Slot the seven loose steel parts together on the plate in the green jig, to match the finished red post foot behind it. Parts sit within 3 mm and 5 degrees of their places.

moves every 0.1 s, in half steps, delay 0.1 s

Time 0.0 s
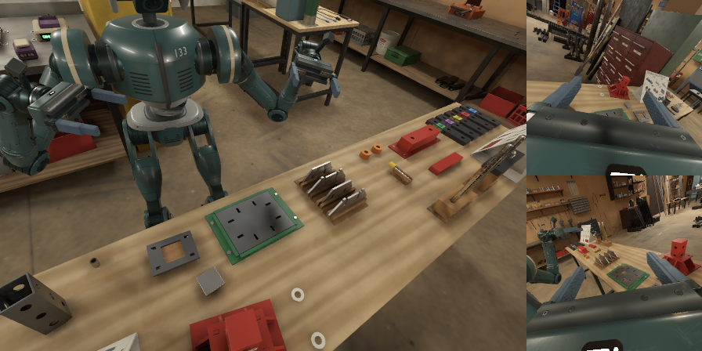C546 R430582370599507491490501400110e341644393 L547578410501507400402481498110e535644490

hold
B501502500
B502506500
B505513500
B507519500
B510525500
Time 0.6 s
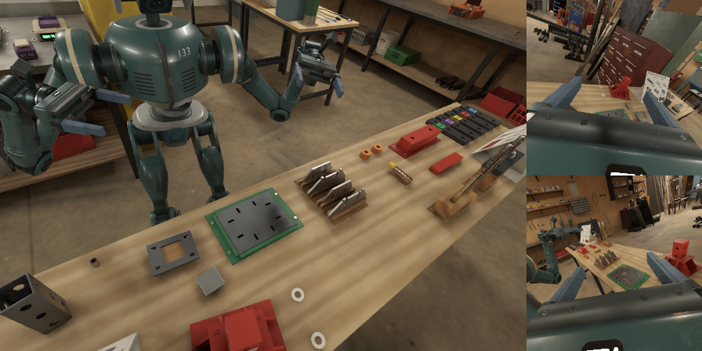C546 R435582371599507491490501400110e347644393 L552578410501507400402481498110e541644490

B511529500
B512532500
B513534500
B514535501
B513534501
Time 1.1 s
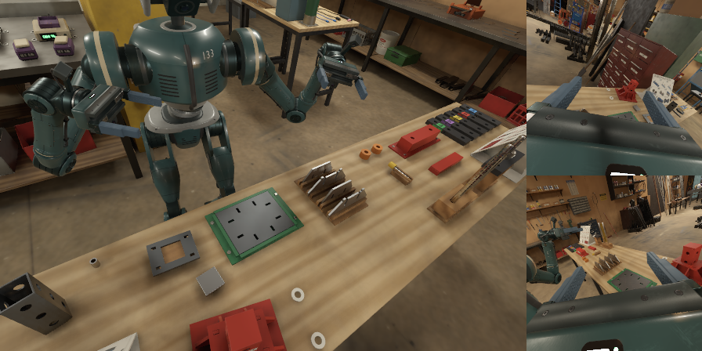C546 R454582371599507491491501400110e365644394 L571578411501507400402481498110e559644491

B512532500
B511530500
B510526500
B508521500
B506514500
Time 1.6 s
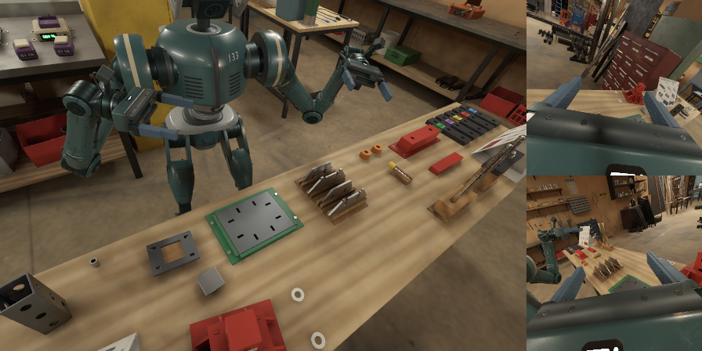C546 R471582372599507491491501400110e382644394 L588578412501507400402481498110e575644492

B503508500
hold
hold
hold
hold
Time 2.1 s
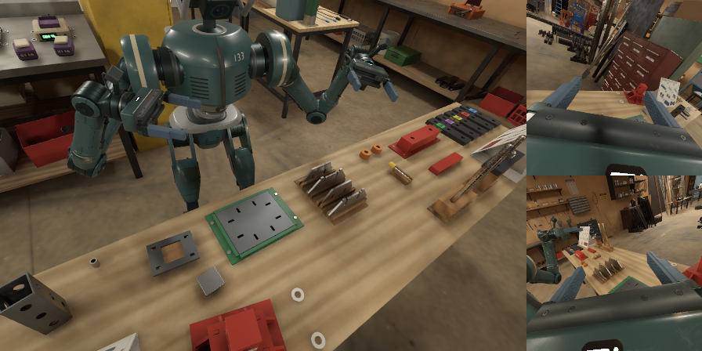C546 R473582372599507491491501400110e384644394 L589578412501507400402481498110e577644492

hold
R492508484499496507500 L501502493503504496460
R479518466497492515500 L501504486508508494460
R470526448495486525500 L503508476512514489460
R463532438494484531500 L502510470518518486460
R457534432495482532500 L503512467519518485460
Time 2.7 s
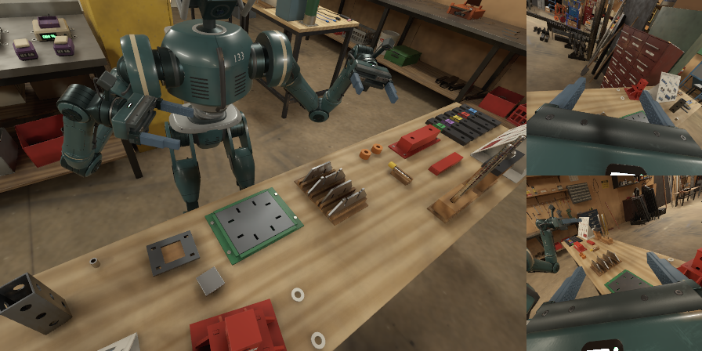C546 R468586364598520498498497400110e380637389 L590579408494514401401487504088e583638492

R456536430495482532500 L501514468519520485460
R456534430493482533500 L500514470518520486460
R456534430493482533500e501448459 L501514472518520488463
R453534430493484533500e508450460 L500514475521520489500
R453536430494484535500e511448460 L498514476521520489500
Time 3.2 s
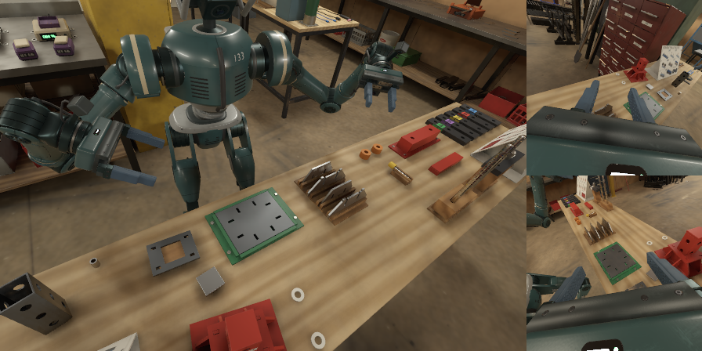C546 R456595345587549512517493402110e378623379 L590583400479533408402497522043e592624492

R453534430494482535500e501434463 L496512480521520489500
R455534429493482533500e496424468 L495514482522518490500
R452534428493484533500e502424470 L492512484522518490500
R452534428493484533500e514426467 L488512486522518490500
R452532428493484533500e528434467 L484514488522518490500
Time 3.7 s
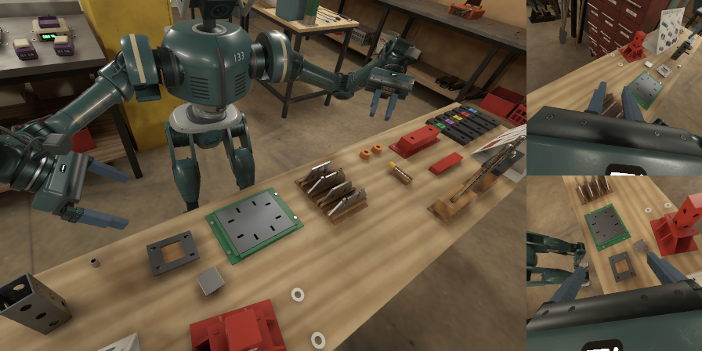C546 R443605326564574521535496406110e380604370 L588587394467554422408500539028e599608490

R455530433492484532500e534442470 L483516489522518490500
R466524448494488523500e531454477 L478520489521518489500
R477516465495492516500e521466484 L478524489520518487500
R490508481497496511500e512480493 L477530492519518485500
R494504489498498505500e505488497 L477538492518520483500
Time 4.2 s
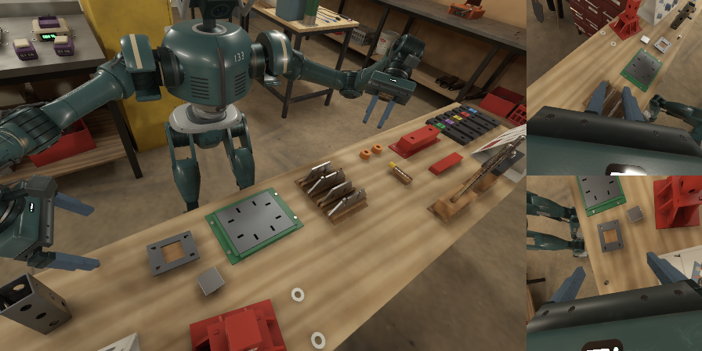C546 R434610312544587523546500411110e387592364 L583592392462572441416500554028e601605477

Re500492500 L481548494518520483500
L483558498517522484500
L488570502513524486500
L491580509513524486500
L495590516512524489500
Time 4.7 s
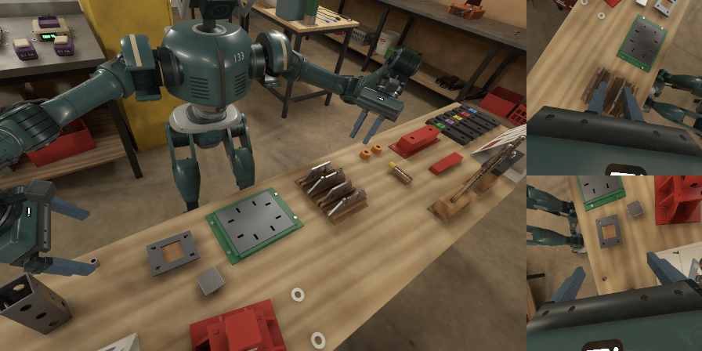C546 R433611311543587523547500411110e387591364 L579608391464584461429502571028e600608473

L498594522510526493500
L502584524507522496500
L503568523505516497500
L502546517504510498500
L501526511502506499500
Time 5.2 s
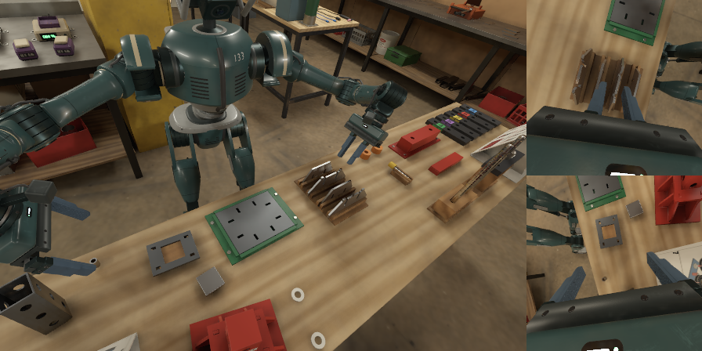C546 R433611311543587523546500411110e387591364 L578630397462589474444500583028e599612480

L500510504
hold
L500500500
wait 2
L485512497500502500500
L471524493
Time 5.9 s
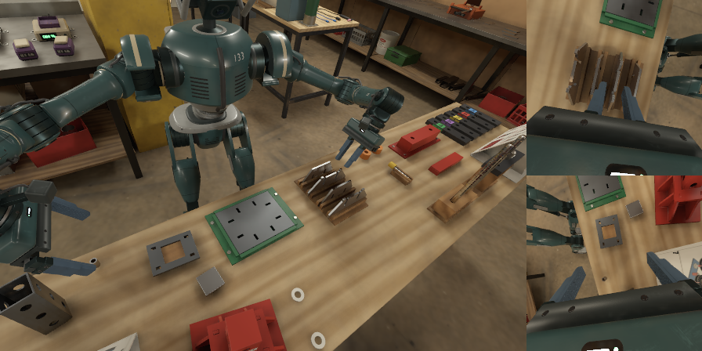C546 R433611311543587523546500411110e387591364 L578632398462589475446500584028e599612481

L470542491501502502500
L478554493
L489562497
L496562500
L498552501
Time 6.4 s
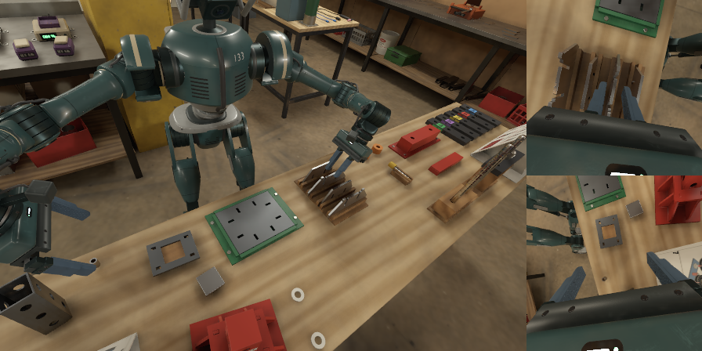C546 R433611311543587523546500411110e387591364 L572645396460589476447499585028e597617482

L500538500
L502522499
L500512500
hold
hold
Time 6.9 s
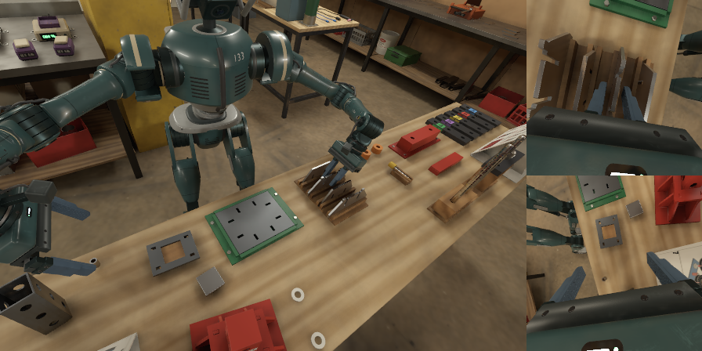C546 R433611311543587523546500411110e387591364 L572653396460589476447499585028e596619483

hold
L500500500500502500472
hold
L500500500500500500500
hold
hold
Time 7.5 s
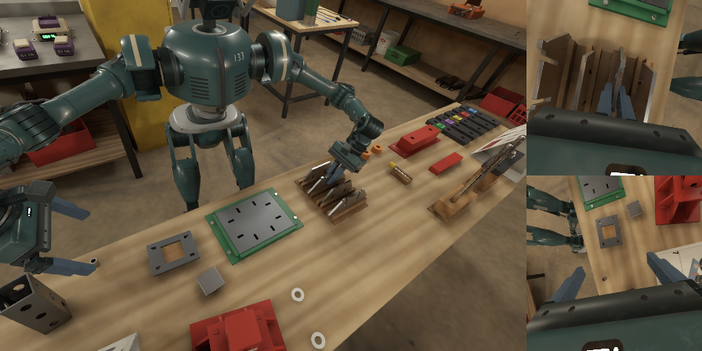C546 R433611311543587523546500411110e387591364 L572653396460589476447499585006e596619483

hold
L500488500
L500468500
R500500500 L493452495
L479448491
